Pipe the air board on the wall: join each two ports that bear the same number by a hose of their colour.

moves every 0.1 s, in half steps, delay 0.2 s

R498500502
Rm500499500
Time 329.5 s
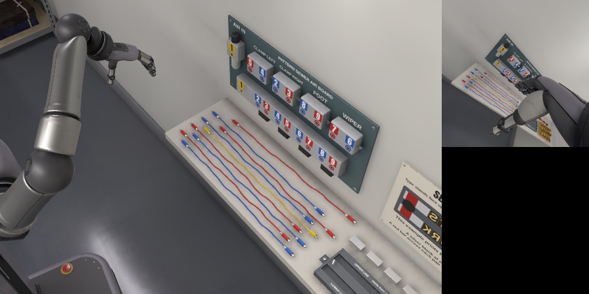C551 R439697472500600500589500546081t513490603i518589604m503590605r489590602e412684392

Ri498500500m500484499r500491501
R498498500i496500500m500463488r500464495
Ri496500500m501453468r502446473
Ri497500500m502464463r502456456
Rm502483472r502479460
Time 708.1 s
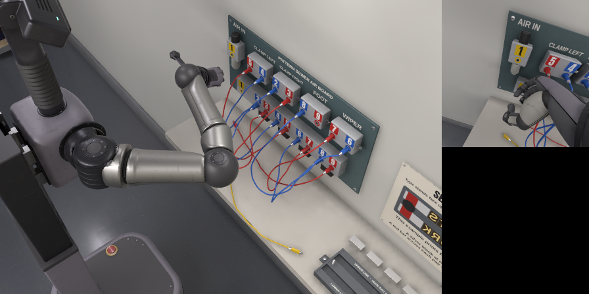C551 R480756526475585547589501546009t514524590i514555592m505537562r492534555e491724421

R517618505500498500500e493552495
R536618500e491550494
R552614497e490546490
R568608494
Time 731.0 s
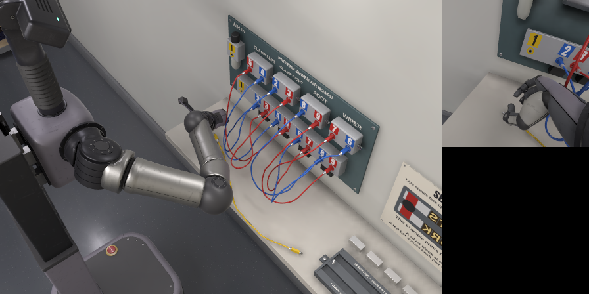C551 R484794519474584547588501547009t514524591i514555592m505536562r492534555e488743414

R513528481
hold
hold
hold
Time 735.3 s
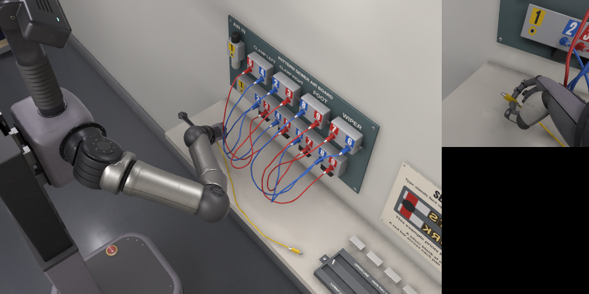C551 R481802514475584547590502544001t514529590i518547591m505538552r492536547e486747411

R466450478500544512500
R466448478500544512500t503509495i500490494
R466448478500544512500t503512494i500488493e500510524
R468446479500544510500t503514492i501486491e500514533
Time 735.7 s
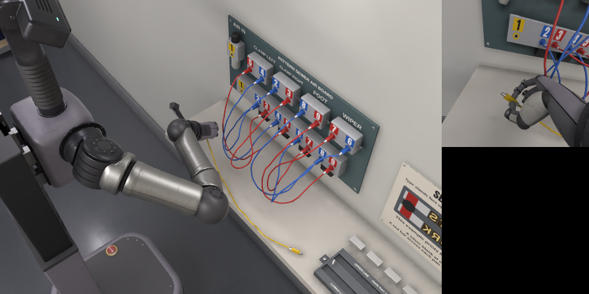C551 R475792510482583553598509518001t514529590i518547591m505538552r492536547e485748412

R469446483500544510500t503516491i503485489
R478448490500544510500t503518489i503483487
R487452498500542510500t503520487i504481485
R504460511500540510500t503521486
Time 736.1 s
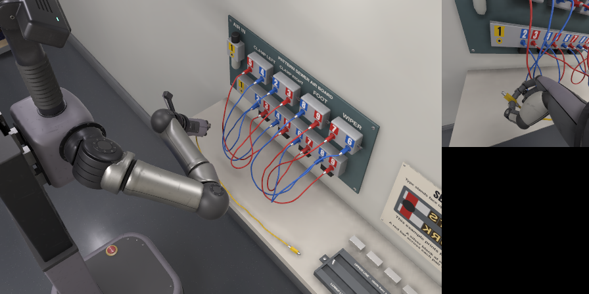C551 R471784507490582557599515495001t515529590i516547592m505538552r492536547e485750416

R516470524500538510500t503517490i504484488
R528482532500540510500t502512493i503487491m500500499r500501499
R535490537498540511500t501508496i502491494e502488557
R539496540500542510500e504476556
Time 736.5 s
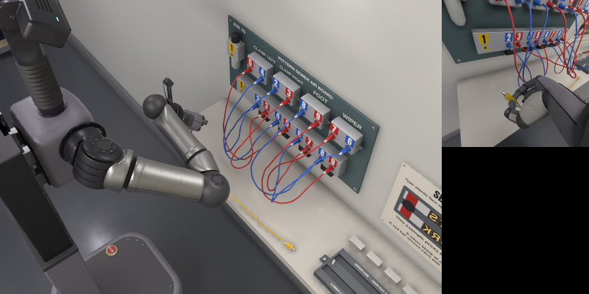C551 R472777509500581558593522469000t516529590i515547592m505538552r492536547e486750428

R544500541500542510500e505468554
R544504541500542510500e503470552
R543504539500542510500e501470551
R544504541500544510500e499470551
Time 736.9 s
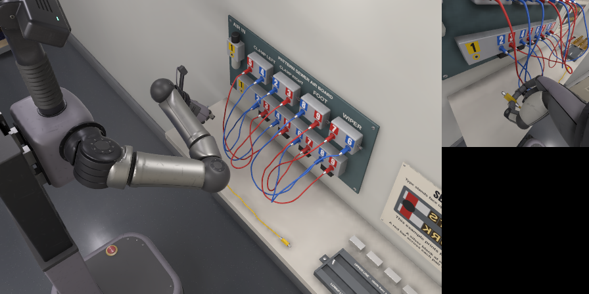C551 R478776514508582557582527450001t516529590i516547592m505538552r492537546e486747435

R546504541500542510500e495470552
R546506543500540510500e495468550
R548506540501532508500e494468546
R541506535501522506500e494472538
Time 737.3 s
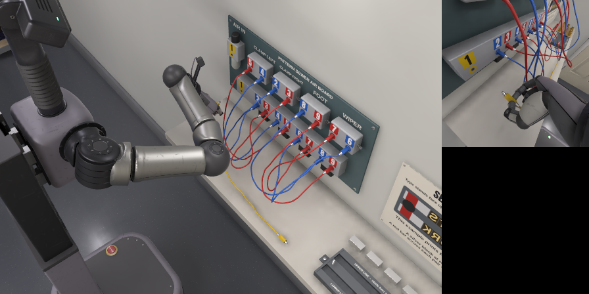C551 R487778522518583553563532429001t515529590i516547592m505538552r492537546e486741446

R533502527500514502500t501510495i502490493m500500501r500499501e496478523
R519500517t500511495i502489494e497486515
hold
hold
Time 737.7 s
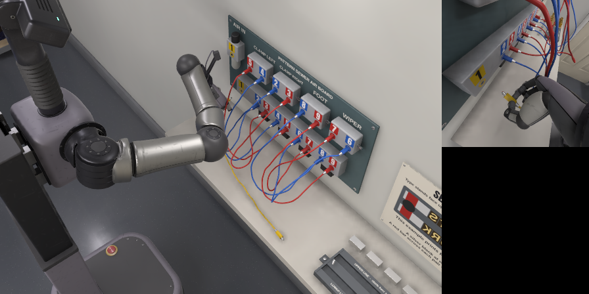C551 R494779527522583551552534422001t515529590i516547592m505538552r492537546e485737451

hold
hold
hold
hold
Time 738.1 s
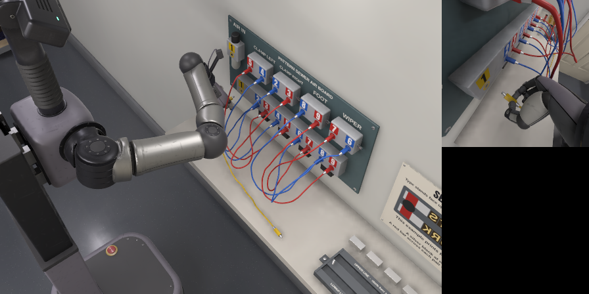C551 R495779528523583551552534421001t514529590i515547592m505538552r492536547e485736452

hold
hold
hold
R507496507500494502500
R519494513498486502500
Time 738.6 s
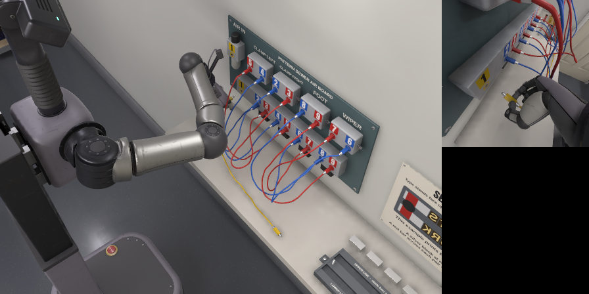C551 R495779528523583551552534421001t514529590i515547593m505538552r492536547e485737452

R530492519497480505500
R532492523496478503500
R528492521491484497500
R519494517486492490500
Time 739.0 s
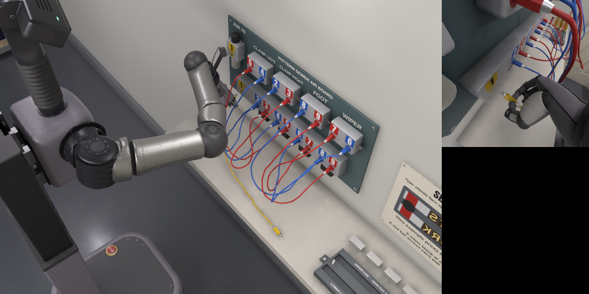C551 R499778530517584551557534425001t514529590i515547593m505538552r492536547e485735452

R510494512476498482500
R506496509469500475500t502510495i503488492
R504494510466500469500t503512494i503486490
R504496510466500469500t504514492i504484488
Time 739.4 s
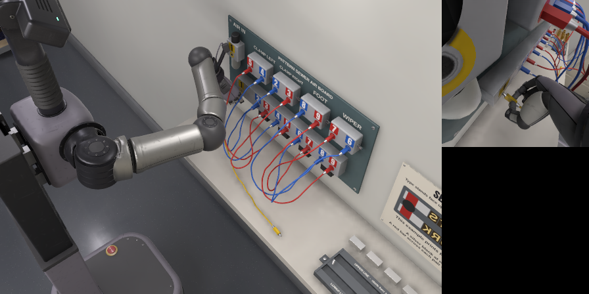C551 R502778532521588542563520425001t514530590i515547593m505538552r492536547e483732458

R504496510473500472500t504517491i505482486e472482548
R503496508480500479500t504519489i505480484e478482536
R503496508487500486500t504520487i505479482e485484521
Rt505521487i506478481
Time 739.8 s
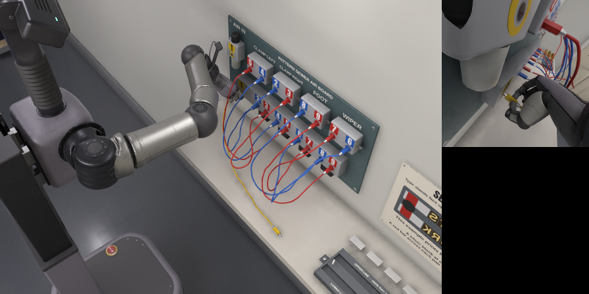C551 R503778532534590527564499424000t514530590i515547593m505538552r492536547e479731464

hold
hold
R503498506
hold
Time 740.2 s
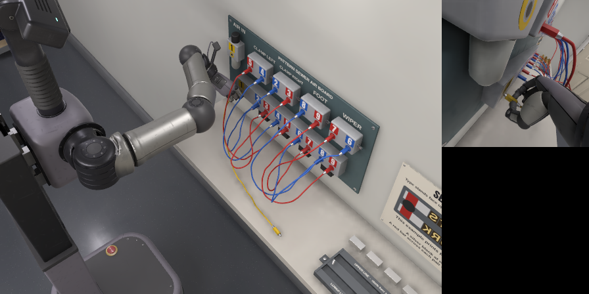C551 R503777533537590523564493424000t513530590i515547593m505538552r492536547e477729467

hold
hold
hold
hold
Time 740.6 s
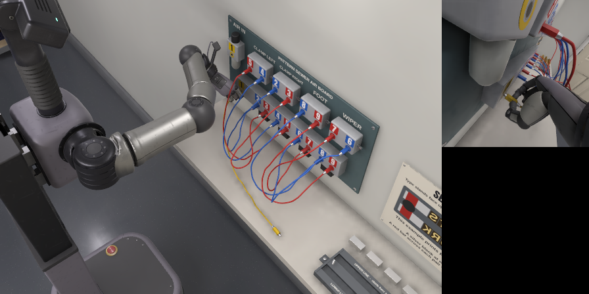C551 R503777533537590523564493424000t513530590i515547593m505538552r492536547e477729467

hold
hold
R506496509509500503500t506524484i507476477e504490497
R506494511519500505500t507526480i508474473e512482486
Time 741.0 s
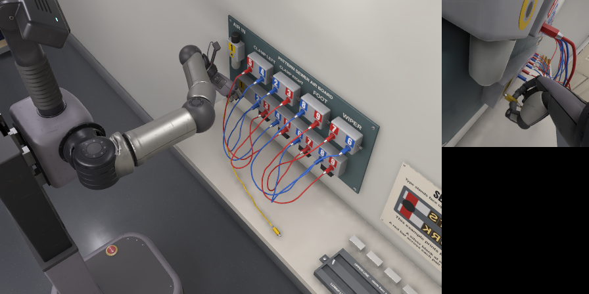C551 R503777533537590523564493424000t513530590i515547593m505538552r492536547e477729467

R509494515528500511500i508474472
R511492514535500516500t507526480i508473472
R511490514538500522500t506526479i508473473
R511490514539500524500
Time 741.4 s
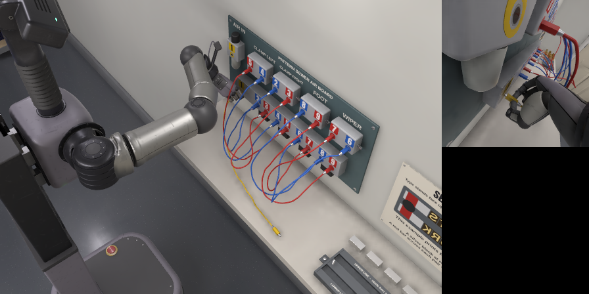C551 R503777533533588535564506424000t513532589i515549593m505538552r492536547e480727464

R511490514534500522500
R508490513527500517500
R507490515513500506500
R505492517499500492500
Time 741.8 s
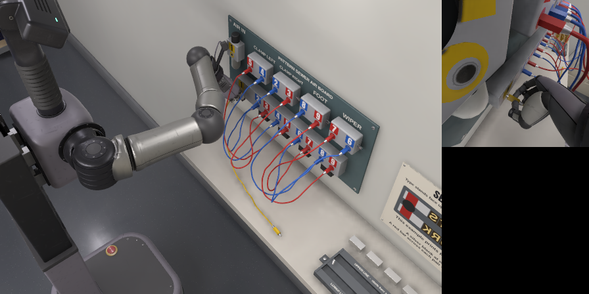C551 R503776534522584550562527426000t510534589i515551593m505538552r492536547e484728458

R506492521484500480500
R506494521475500474500
R506494521470500471500
R504496522468500471500t509521482i508468471
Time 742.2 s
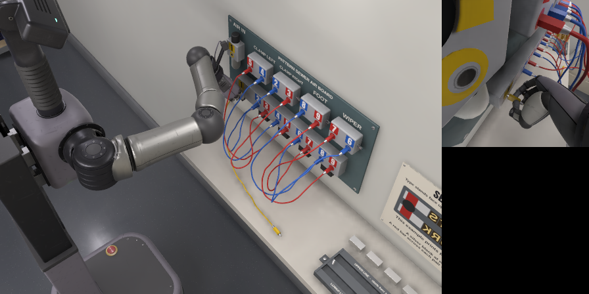C551 R503776535526584548562523425000t509536588i514552594m505538552r492536547e484727458

R503496520473500472500
R503496518478498478500
R503496516485498484500
hold
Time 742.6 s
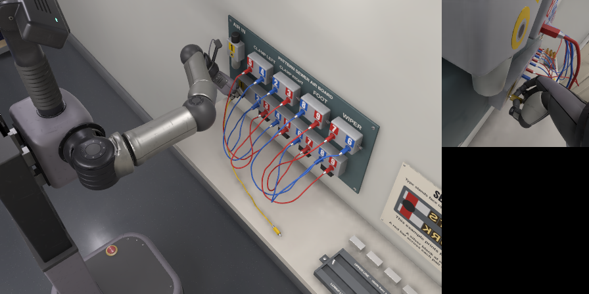C551 R504776536540586531563498423000t511537587i514554594m505538552r492536547e477726468

hold
hold
R502496510t508520484i509468472
R501498506t507514491i507472479m500499502r500499502
R498498502t505500500i503486492m500498506r500498505
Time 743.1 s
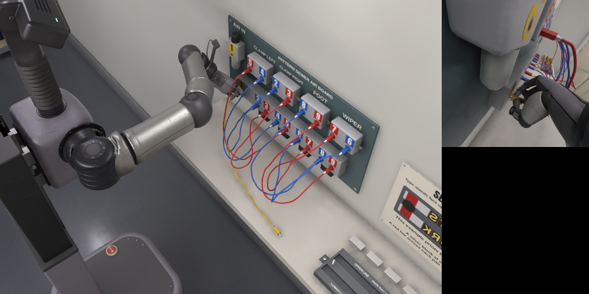C551 R504776536543586528563493423000t511537587i514554594m505538552r492536547e476726470

R498498500t503489504i500499497m500499506r500498506
Rt503488503i500501497m500499507r500498506
R496500503t502489502i500503498m500500505r500500504
R493502493505500493500t501495500
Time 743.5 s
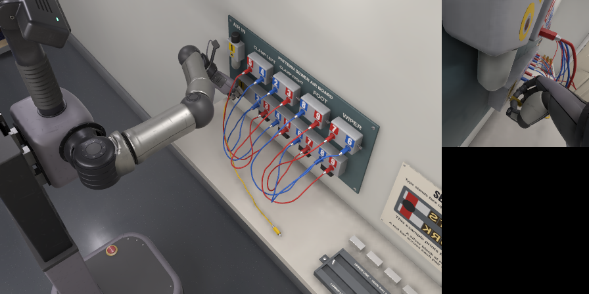C551 R504776536543586528564493423003t514529590i515552591m505536559r492533553e477726469

R489504486512502486500t500499500
R488504480517504481500i500500501
R488506480517504481500
R491504485512502486500t500501500
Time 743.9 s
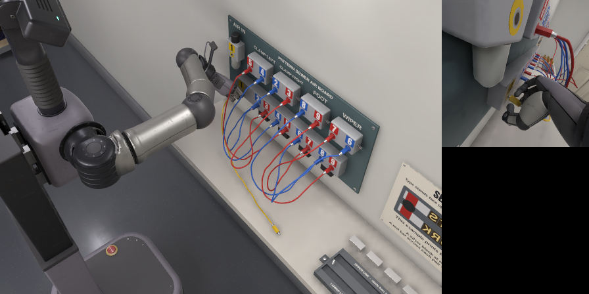C551 R503777535547582531563493423009t515524591i515555591m505536562r492534555e477726468

R495502493i500499500
hold
hold
R500500500
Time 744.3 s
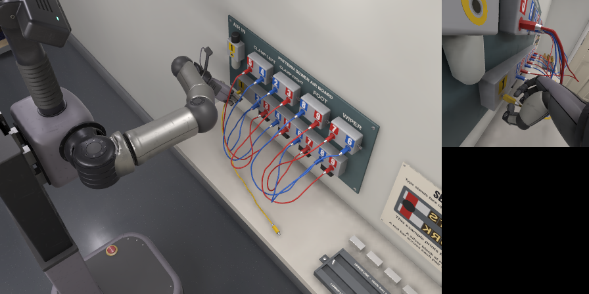C551 R503777532554576536562493422008t515525591i515555592m505536562r492534555e479727466

R500502502t500503500i501496500
Rt500504500i501495500
Ri501495500
Rt500498500i500495500
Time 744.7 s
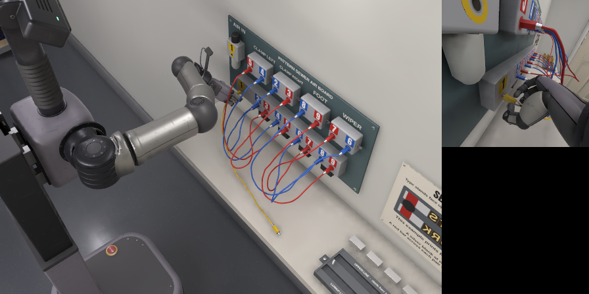C551 R503778533554576536562493422006t515526591i515552592m505536562r492534555e479727466

R498500500500502500500i500495500
Rt500503497i500495497
Rt502517490i503485489m500500498r500500498
Rt504527482i506478480m500500497
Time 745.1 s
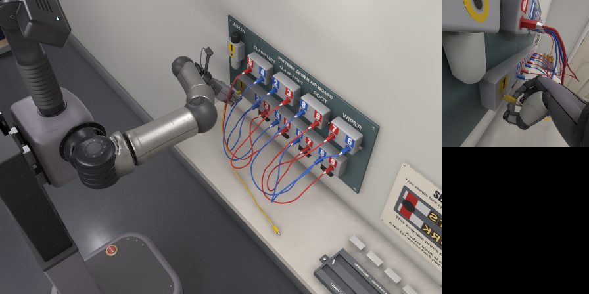C551 R503778533554576535561493421004t515525591i515547592m505536562r492534555e479727466

Rt504528480i506476478r500500498
Rt504526483i506476479m500500497r500500498
Rt503522486i505478482r500500498
Rt503518489i505480486m500500497r500500498
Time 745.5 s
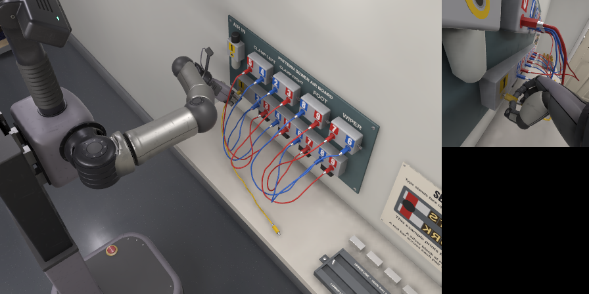C551 R503778533554577535561493421000t515530589i516547592m506536559r492534553e478728466

R498496500t502515492i504483489r500500498
R500494500t502514493i504484490m500500497r500500498
R502492502500504500500r500500498
R503492506502512500500t502515492i504483489m500500498r500500498e489490516
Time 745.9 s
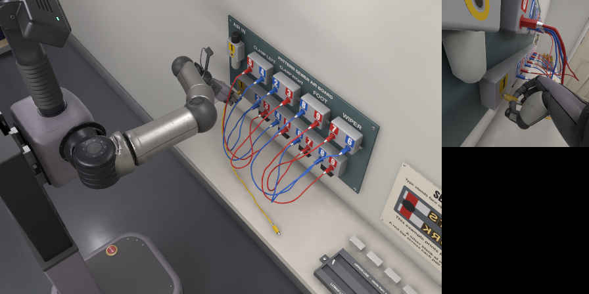C551 R503778533554576535561493421000t515530590i515547592m506536556r492534551e478727466

R506492511504522501500t503518489i505481486m500501498r500501498e479488528
R509492515509526506500t504521487i505478483e479490528
R511494514517528513500t505523484i506476479e485498521
R513496514524522518500t506525481i507474476m500501499r500501499
